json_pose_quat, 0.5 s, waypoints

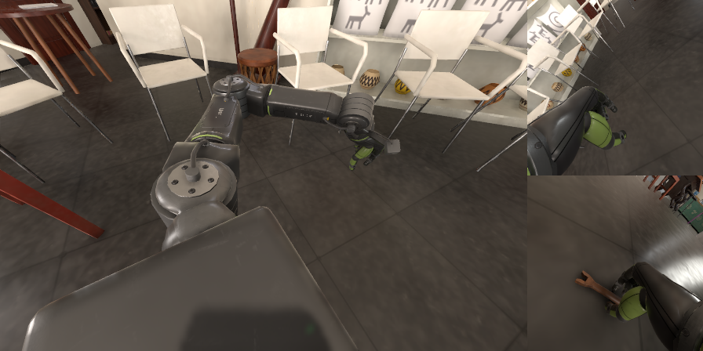R 235 -351 15, 1 2 -100, 94 -33 0, 14, tips 15 26 124, 15 66 125, 6 43 74, -10 40 66, -21 40 59. L 503 264 577, 1 0 -100, -100 9 -1, 25, tips 14 -19 124, 16 -74 125, 6 -44 74, -10 -40 66, -22 -39 60. Base. Head 62 50. Camera 55 69 978, 30 57 -77, 88 -47 0
{"right": {"position": [0.235, -0.351, 0.015], "rotation": [0.006, -0.816, -0.578, -0.010], "gripper": 0.014, "thumb": [0.015, 0.026, 0.124], "index": [0.015, 0.066, 0.125], "middle": [0.006, 0.043, 0.074], "ring": [-0.010, 0.040, 0.066], "little": [-0.021, 0.040, 0.059]}, "left": {"position": [0.503, 0.264, 0.577], "rotation": [0.003, -0.676, 0.737, -0.002], "gripper": 0.025, "thumb": [0.014, -0.019, 0.124], "index": [0.016, -0.074, 0.125], "middle": [0.006, -0.044, 0.074], "ring": [-0.010, -0.040, 0.066], "little": [-0.022, -0.039, 0.060]}, "base": [0.000, 0.000, 0.000], "head": [1.083, 0.872]}

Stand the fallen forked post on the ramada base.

{"right": {"position": [0.233, -0.350, 0.014], "rotation": [0.009, -0.816, -0.578, -0.008], "gripper": 0.005, "thumb": [0.015, 0.032, 0.125], "index": [0.015, 0.062, 0.125], "middle": [0.006, 0.044, 0.074]}, "left": {"thumb": [0.015, -0.019, 0.124], "index": [0.016, -0.075, 0.125], "middle": [0.006, -0.043, 0.074], "little": [-0.021, -0.039, 0.059]}, "head": [1.081, 0.872]}
